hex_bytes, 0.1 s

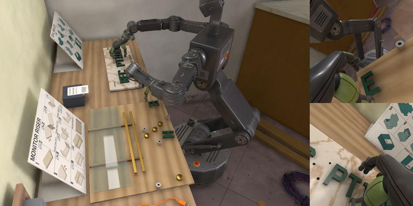R -235 921 1580, 0 100 -1, -97 -1 -22, 66, tips 15 6 124, 24 87 126, 6 88 125, -10 40 66, -21 39 60. L 7 920 1117, 0 100 0, -97 0 -25, 70, tips 15 -5 125, 24 -89 125, 6 -89 125, -10 -40 66, -21 -39 59. Base. Camera 984, 1 65 76, 100 -1 0

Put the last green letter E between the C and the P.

8008008008008008004EF8008008008008008008008008008008008008008008007FC800828800800800450800800800800800800800800800800800800800800800800800800
